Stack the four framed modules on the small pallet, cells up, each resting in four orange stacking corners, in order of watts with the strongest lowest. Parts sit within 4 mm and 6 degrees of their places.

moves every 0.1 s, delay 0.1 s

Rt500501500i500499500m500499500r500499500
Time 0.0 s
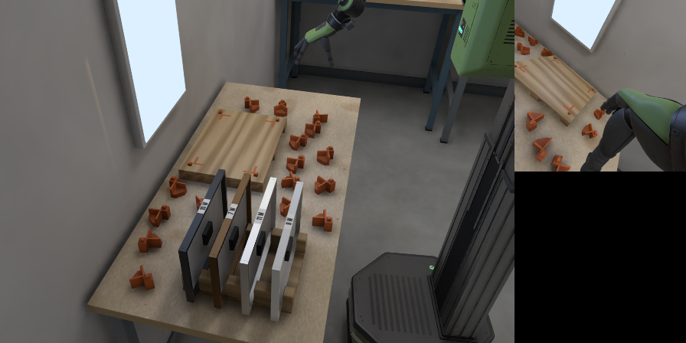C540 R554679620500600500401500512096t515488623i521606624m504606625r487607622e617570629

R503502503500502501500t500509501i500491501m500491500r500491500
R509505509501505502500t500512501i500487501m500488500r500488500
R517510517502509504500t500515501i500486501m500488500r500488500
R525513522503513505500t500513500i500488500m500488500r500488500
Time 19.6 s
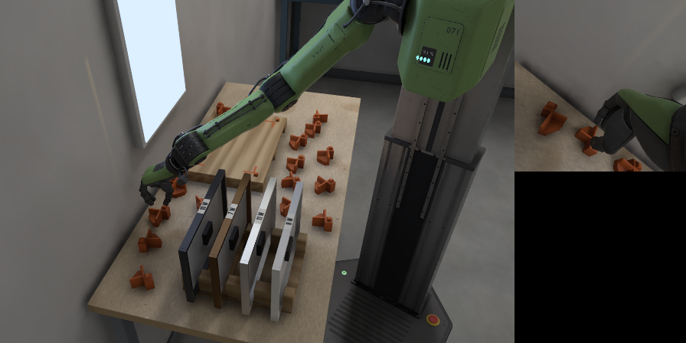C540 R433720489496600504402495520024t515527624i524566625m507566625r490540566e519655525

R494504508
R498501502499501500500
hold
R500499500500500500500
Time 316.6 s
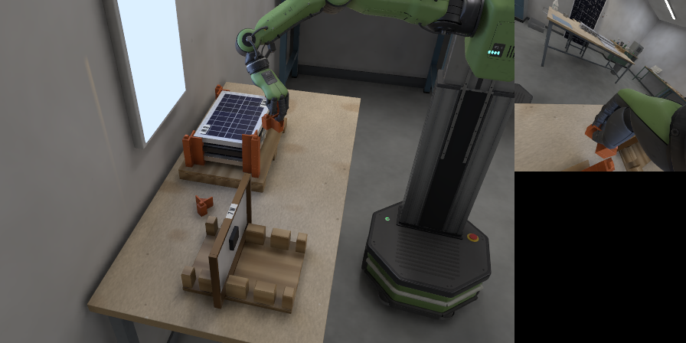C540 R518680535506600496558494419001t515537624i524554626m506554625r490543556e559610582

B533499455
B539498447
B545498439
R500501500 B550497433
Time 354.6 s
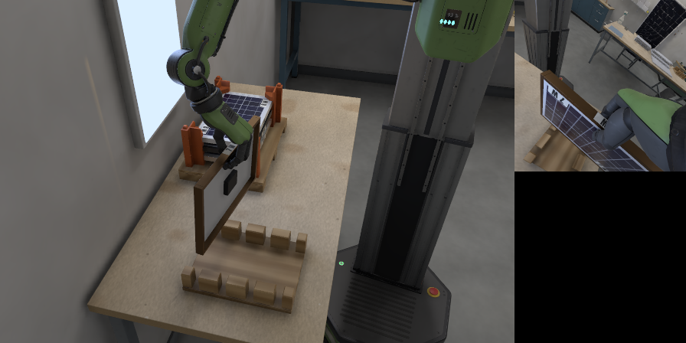C540 R489651448482598504595518475000t516537623i521551625m505549624r488547621e505548489

R500485495
R500480492501500500500
R499479491t503540477m503489493r501495497
R499482492
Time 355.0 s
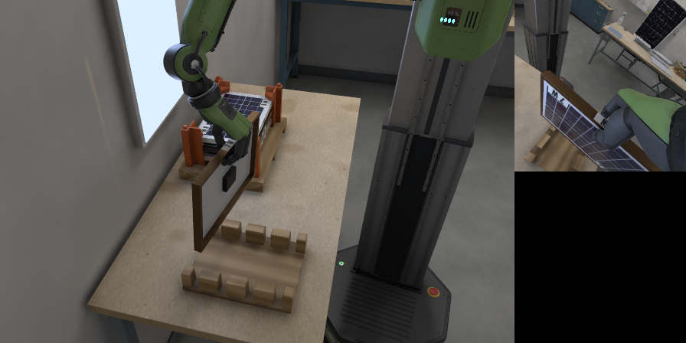C540 R488646446483598505595518475000t516537623i521551625m502549624r488547621e506546487

R500485494
R500491496
hold
hold
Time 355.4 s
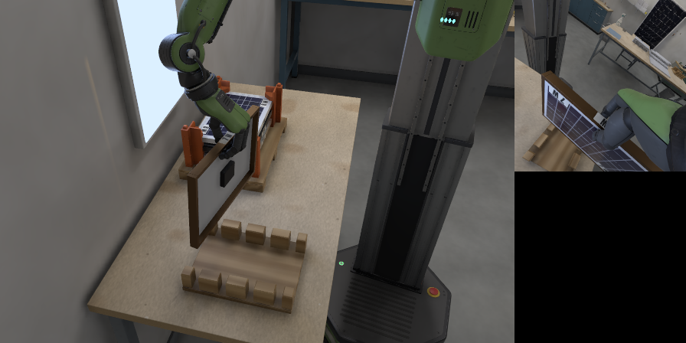C540 R488641444483598506595518475000t516537623i521551625m502549624r487546620e507544487

hold
Rt502540477m503489493r501496498 B497500497
B489500488
R502496501 B477501473
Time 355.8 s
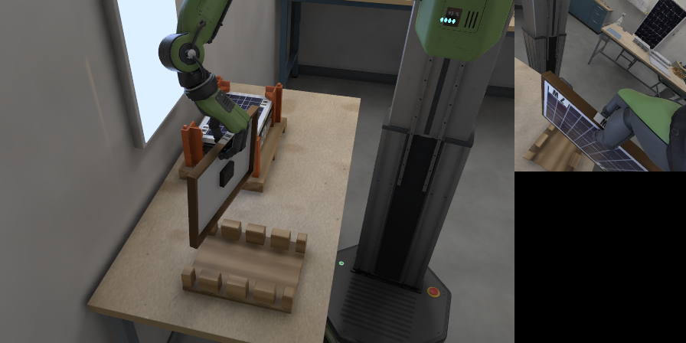C540 R487641444483598506595518475000t516537623i521551625m503549624r487546621e507544487

R502495505 B465501459
R502495508t501540477m501490494 B454502448
B446503439
B440504432
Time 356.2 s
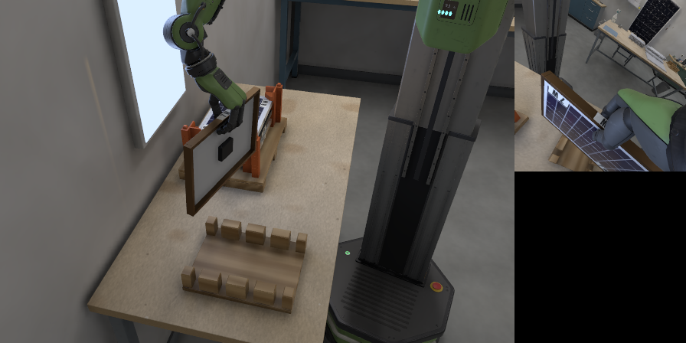C540 R486641467484598508593518467000t516537623i521551625m504549624r487546621e510544514

R503496500 B438504430
Rm499491495 B438504430
B439504432
B443503437
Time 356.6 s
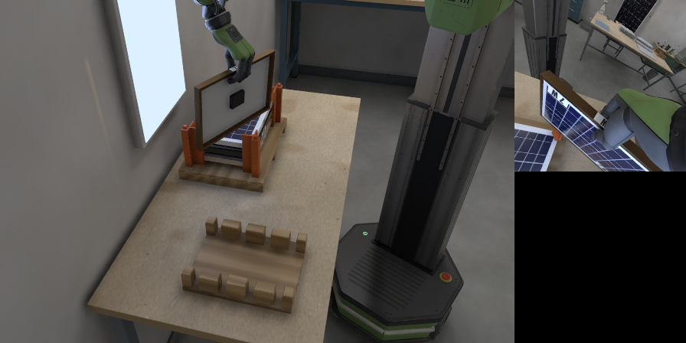C540 R492641529486598511582518445000t516537623i521551625m505549624r487547621e524544563

Ri498474484m502489493 B450503445
B460502454
B471501468
R498499493 B483501482
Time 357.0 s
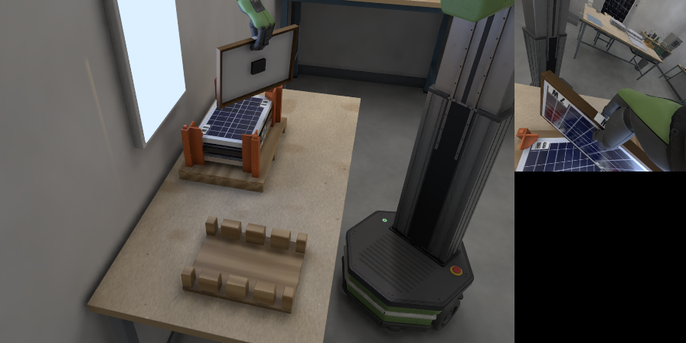C540 R507640572488598513571518432000t516537623i520551625m503549624r487547621e544544599

B493501494
R497499494 B493501508
B485500521
B475500535
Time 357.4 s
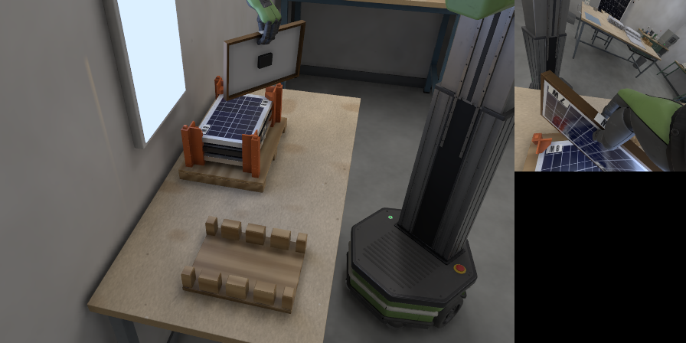C540 R511641579488598513569518430000t515537623i520551625m503549624r487547621e549544605

R507494501 B466499547
R507494500500499501500 B458498558
B452498566
B448497571
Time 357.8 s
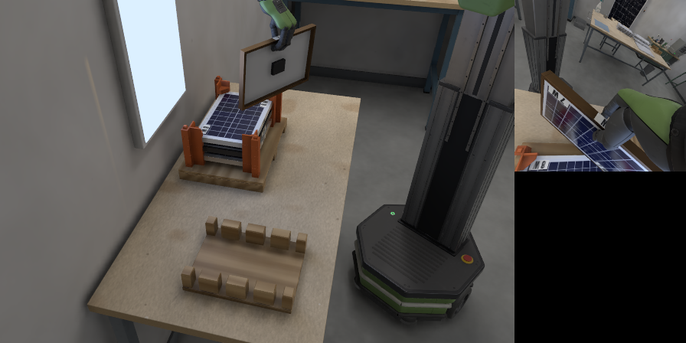C540 R523641566486598512578518440000t515537623i520551624m503549624r487546621e557544598

B445496576
R501498500 B444496578
R502497500 B444496576
Rt500540477 B447496572
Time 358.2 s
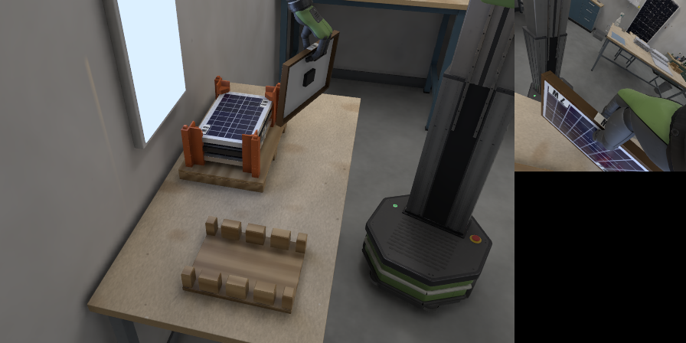C540 R545641550484598509590518459000t515537623i520551624m503549624r487546621e572544589

B451497566
B457497557
R498499499 B465498548
B473498535
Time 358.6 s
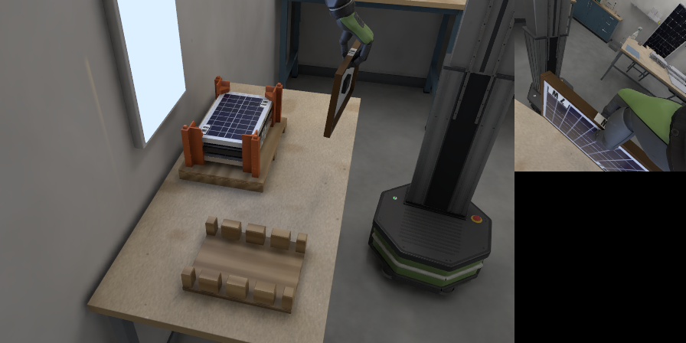C540 R567640542482598506595519476000t515537623i520551624m503549624r487546621e587544584

B482499522
R499498499 B492499509
R499499499500501500500
hold
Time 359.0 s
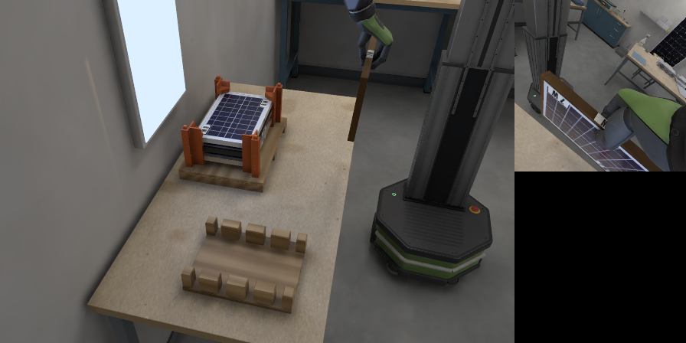C540 R579640539482598504597518486000t515537623i520551624m503549624r487547621e593544583

hold
hold
R502496501
hold
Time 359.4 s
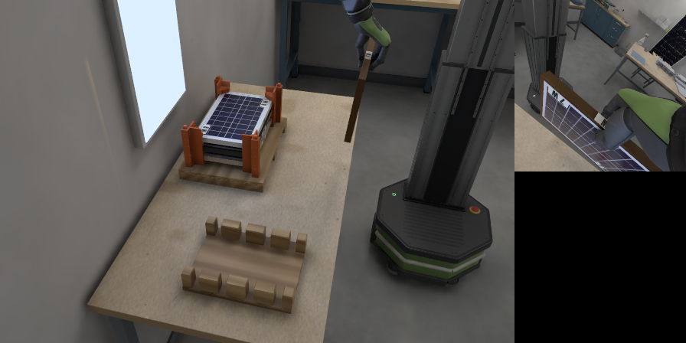C540 R578641538482598504597518485000t515537623i520551624m503549624r487547621e593544583

hold
hold
R504504505500504499500 B500500500
R509512512499508499500
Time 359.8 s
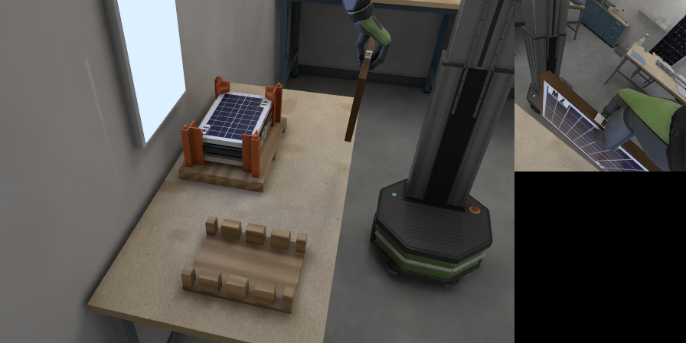C540 R578641538482598504597518485000t515537623i520551624m503549624r487547621e593544583

R513520519498513498500
R516527524498518497500
R520535528497522495500
R523538530497525495500
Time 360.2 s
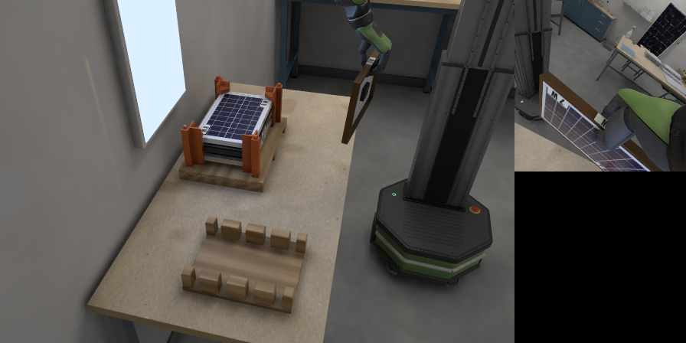C540 R583651546486599505593515466000t515537623i520551624m503549624r487547621e587546591

R525538532497527496500
R527536534496527497500
R528534536497527498500
R528532536498528498500
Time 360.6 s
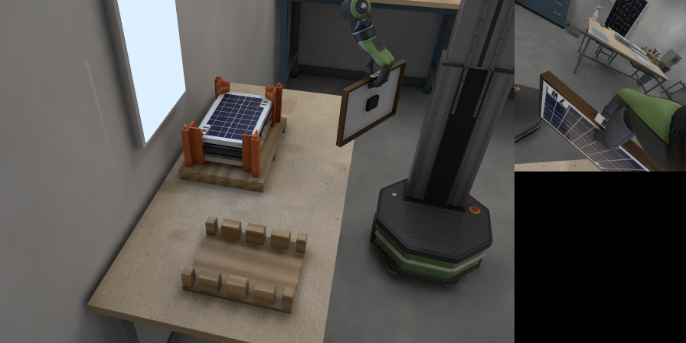C540 R592666558494600504576508436000t515537623i520550624m503549624r487547621e579557611

R528528537498528499500
R527523537499528500500
R526518537499528501500
R526514536499528501500
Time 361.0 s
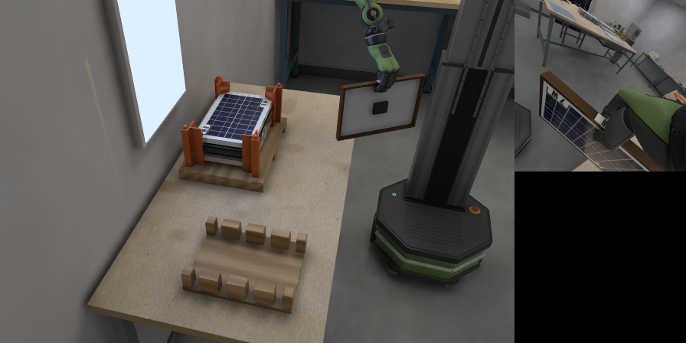C540 R605681577498600503537504407000t514537623i520550624m503549624r487547621e577574637

R525510531500527501500
R523508525500526501500
R521506517499525501500
R520505508499524501500e565559550
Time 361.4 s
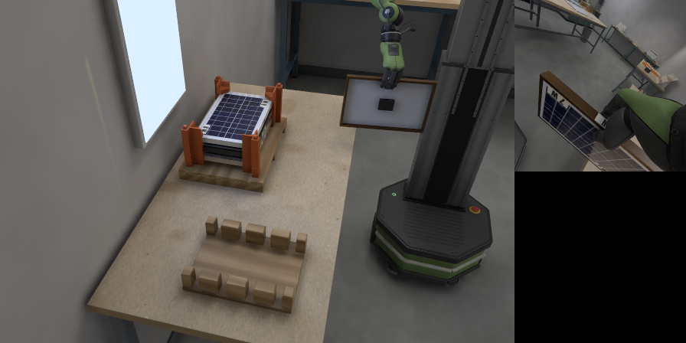C540 R615687591497600503496503400000t514537623i520550624m503549624r487547621e591595668

R520505498500522501500e572563532
R519505486500520501500e577568513
R517503469500516500500e578572489
R514502455501512499500
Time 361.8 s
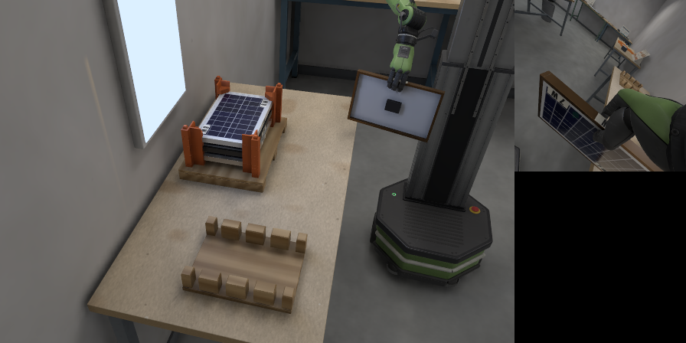C540 R623691591497600504463503407000t514537623i520550624m503549624r487547621e623622683

R511500447502508498500
R508499444504504497500
R506498447505500497500
R504497455506498497500
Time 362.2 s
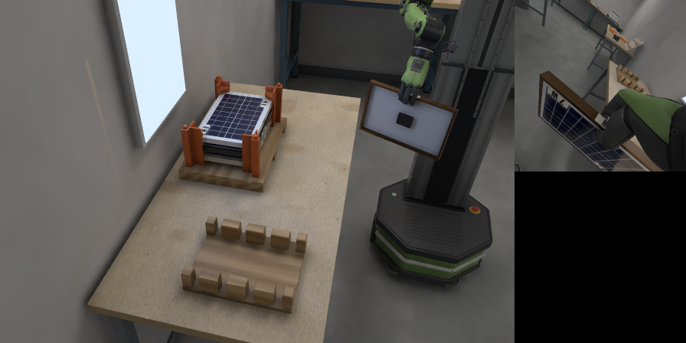C540 R628692570500600508451507413000t514537623i520550624m503549624r487547621e648650660

R504496467505498497500
R503495477504498498500
R502496488
R501497496
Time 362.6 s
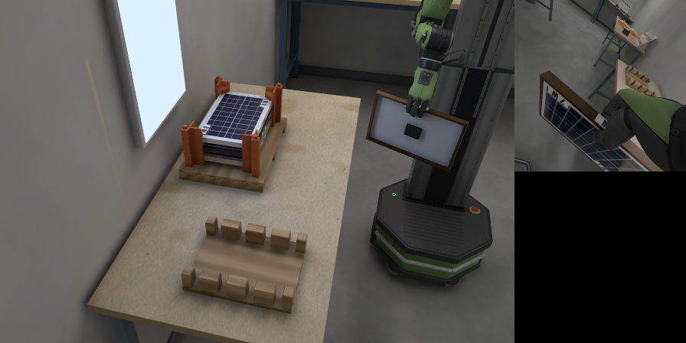C540 R630692555504599516454516413000t514537623i520550624m503549624r487547621e653657638

R500497500500500500500
hold
R501497499
R501498492502499499500
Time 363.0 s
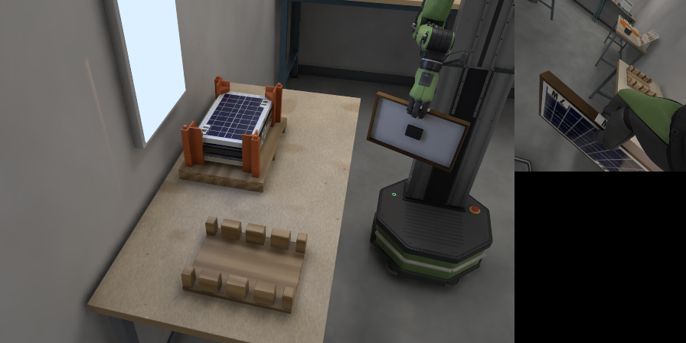C540 R630691553505598517455517413000t514537623i520550624m503549624r487547621e653658636

R502497482504498498500
R505496469508495496500
R508495459512491494500
R511493456515486493500
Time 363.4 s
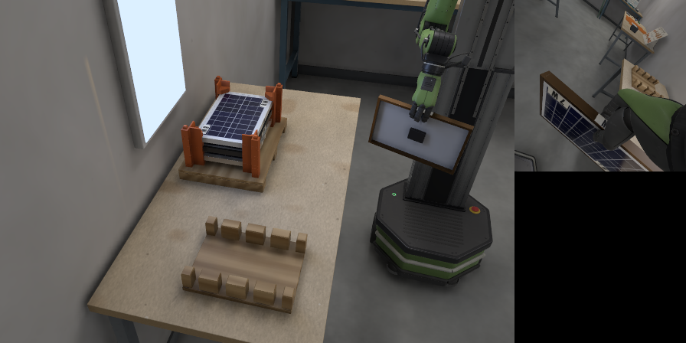C540 R631691546507597524459525412000t514537623i520550624m503549624r487547621e653658624

R513493459517481493500
R509493468517479494500
R501492478516478496500
R486492486516476497500
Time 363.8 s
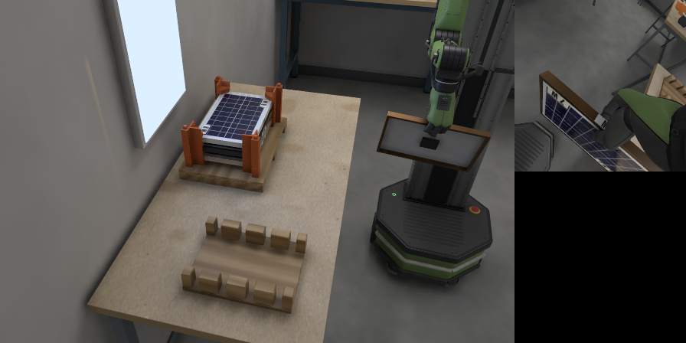C540 R635689529507587549486549414000t514537623i520550624m503549624r487547621e653653595

R471492491516476499500
R458490496514477500500
R448488500512479500500
R443486504510481501500t500540477i498473484m503488493r501496498
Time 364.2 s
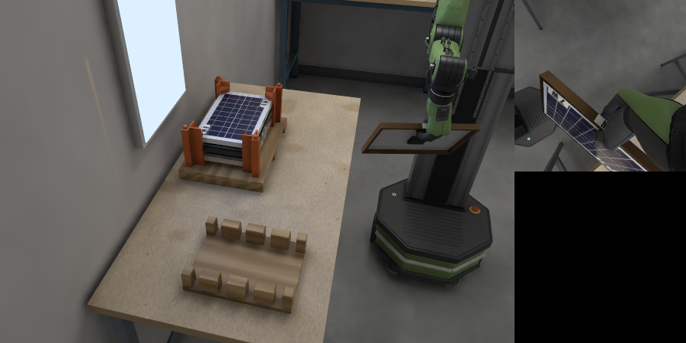C540 R624686526488573567516568428000t514537623i520551624m503549624r487547621e644643578

R443483507508484501500
R444481509507486501500
R444479511506487500500
R445476513505487501500
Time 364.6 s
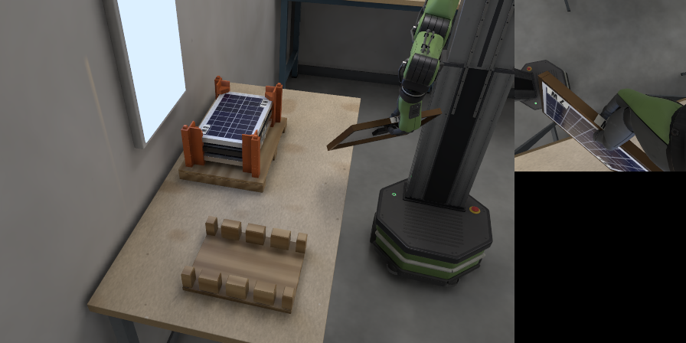C540 R599680528470565570532576444000t514537623i521551625m503549624r487547621e630633572

R447474516503488501500
R449472519503488501500
R450471521503489501500
R451469522503489501500
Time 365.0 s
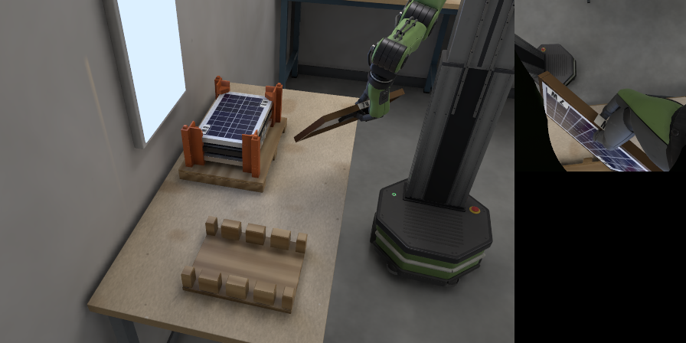C540 R575670532457561567542579455000t514537623i521551625m503549624r487547621e617624571

R454469523502488502500
R455469524502487502500
R456468526502488502500
R457467527503488502500
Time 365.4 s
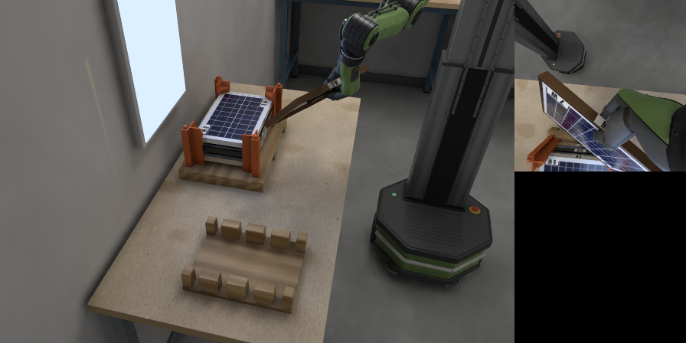C540 R552657540445559559549580465000t514537623i521551625m503549624r487547621e606616575

R458467527503487503500
R460467528503487503500
R461466528503487503500
R461466529503487504500
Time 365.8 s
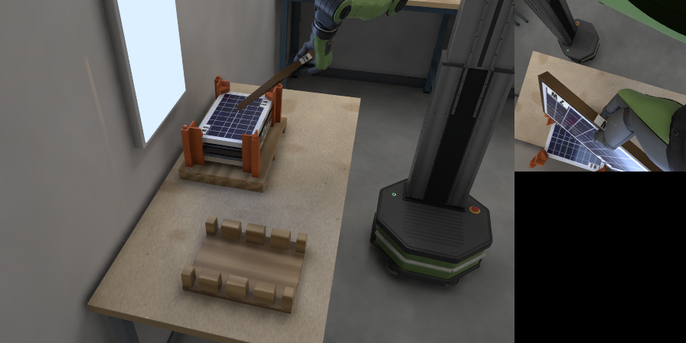C540 R532643550434557549553582477000t514537623i521551625m503549624r487547621e597608580

R461466529503487505500
R462466529503486505500
R463466528503485505500
R468470526504486506500
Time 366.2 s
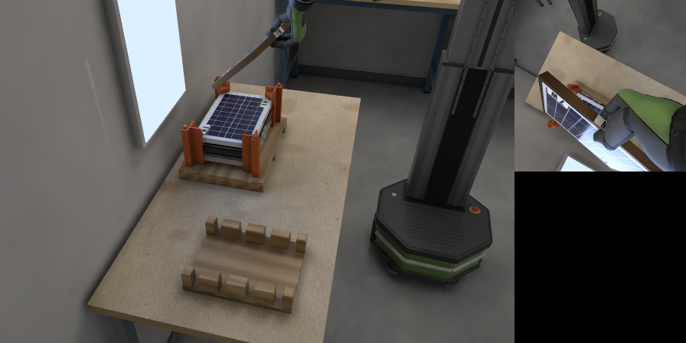C540 R513629562422552536552585490000t514537623i521551625m503549624r487547621e589600588

R473474522504488506500
R481483517503491505500
R487491512503494504500
R494496506502496503500
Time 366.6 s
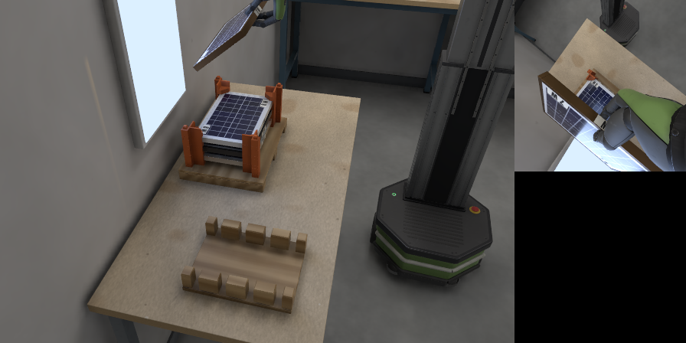C540 R500619570415547524549587502000t514537623i521551625m503549624r487547621e584595594

hold
hold
hold
hold
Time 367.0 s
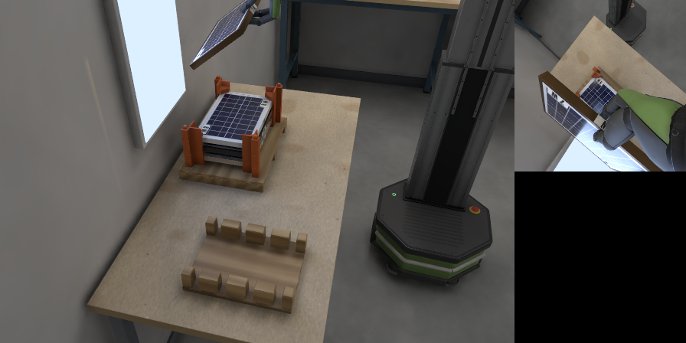C540 R497618572413545521547588507000t514537623i521551625m503549624r487547621e584595595

R503497500500500502500
R503496501
R503496501501500502500
R503496501
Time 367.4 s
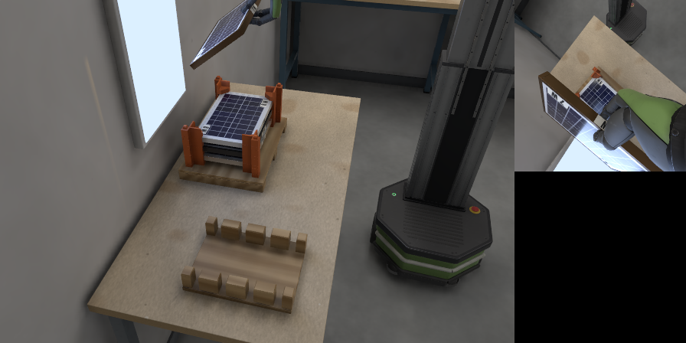C540 R497618572413544521547588507000t514537623i521551625m503549624r487547621e584595595

Rt502540477i498472483
hold
hold
R502499500
